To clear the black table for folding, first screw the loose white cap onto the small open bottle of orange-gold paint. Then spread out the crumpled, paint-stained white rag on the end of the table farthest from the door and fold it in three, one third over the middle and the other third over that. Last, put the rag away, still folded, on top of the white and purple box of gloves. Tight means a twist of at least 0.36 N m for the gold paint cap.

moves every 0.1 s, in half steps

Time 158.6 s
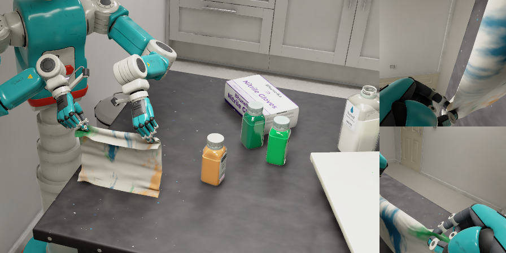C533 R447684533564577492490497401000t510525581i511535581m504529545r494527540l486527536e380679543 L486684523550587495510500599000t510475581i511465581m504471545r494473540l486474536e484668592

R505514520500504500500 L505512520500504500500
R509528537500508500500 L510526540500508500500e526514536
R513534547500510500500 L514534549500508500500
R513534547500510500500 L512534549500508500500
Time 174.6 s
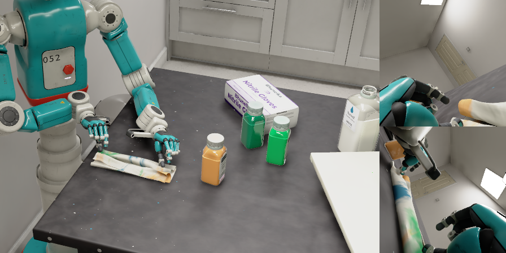C533 R453713554524566429549429450011t510516582i510546583m504529549r493527543l486527539e391696559 L494713540512563423451571550012t510485582i510454583m504471549r494473544l486474539e469703628

R502496517 L502496515
R503496519 L503496519
R503492521e504510518 L503490521
R503484521e500514523 L503482521
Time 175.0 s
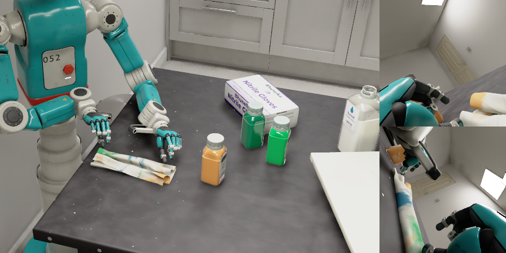C533 R454711558524566429549429450011t510516582i510546583m504529549r493527543l486527539e393698561 L495711544512563423451571550012t510485582i510454583m504471549r494473544l486474539e470703631

R504476518e499514520 L504476518
R503468513e500510516 L503468513
R500464506e499506510 L500464508
R497466503e498504506 L497466503
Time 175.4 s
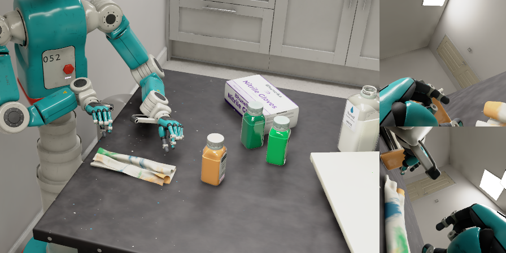C533 R455705560524566429549429450011t510516582i510546583m504529549r493527543l486527539e393700565 L496705546512563423451571550012t510485582i510454583m504471549r494473544l486474539e475700635

R496476501e499502502 L496476501
L498488499
R498496501
L498498501
hold
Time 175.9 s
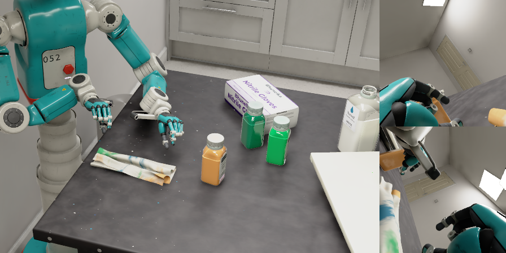C533 R455703560524566429549429450011t510516582i510546583m504529549r493527543l486527539e393700566 L495703546512563423451571550012t510485582i510454583m504471549r494473544l486474539e477699635

hold
R499502498513506491500t500499500 L497500497513506491500t500497500i500503500
R498504493526512480500 L494502492525514482500t501491498i501510497m500500499r500500499l501500499
R499504489531518475500 L494504492531518475500t500497500i500504499m500501500r499500500l501500500
